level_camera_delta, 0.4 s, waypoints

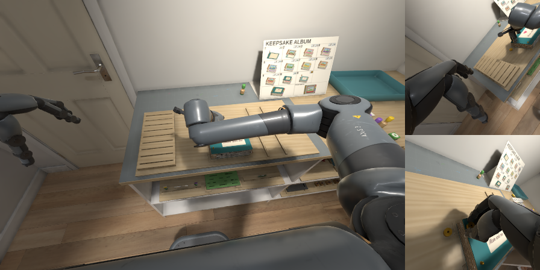R 33 499 416, 0 100 1, 61 -1 79, 15, tips 16 29 124, 25 61 125, 6 60 125, -14 43 56. L -336 266 203, -1 100 0, -21 0 -98, 96, tips 17 13 122, 29 -106 123, 6 -107 125, -18 -107 121. Base. Head -8 52. Camera 573, 0 79 62, 100 0 0

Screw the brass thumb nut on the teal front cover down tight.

R501501500500500499508t500495500i501506500m500506500r500499500 L500500501t500500500i500500500m500500500r500500500
